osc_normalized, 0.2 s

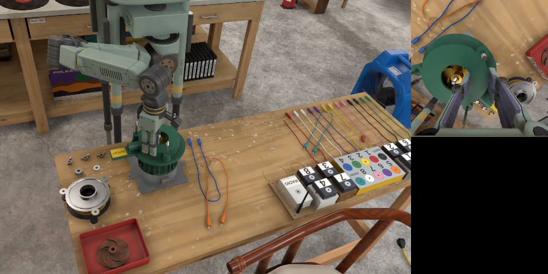R 587 -146 168, 0 0 -100, 70 -71 0, 34. Base. Camera 1357 -430 998, -62 38 -69, 41 90 13

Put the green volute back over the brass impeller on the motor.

[-0.004, 0.002, -0.007, 0.000, 0.000, 0.000, 0.53, 0.000, 0.000, 0.000]
